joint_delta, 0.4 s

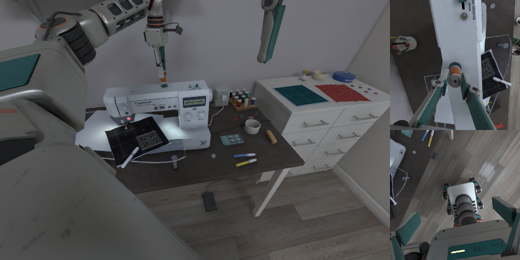R joints 137 4 -83 82 -91 131 -141, 341 33 589, 0 0 -100, 0 -100 0, 144. L joints 110 55 -98 55 -133 130 70, 597 606 375, 0 0 -100, -88 -47 0, 26. Torso joints 316. Camera 109 51 661, 60 45 -66, 60 -80 0

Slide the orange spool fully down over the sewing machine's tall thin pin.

L475512515518509475524494
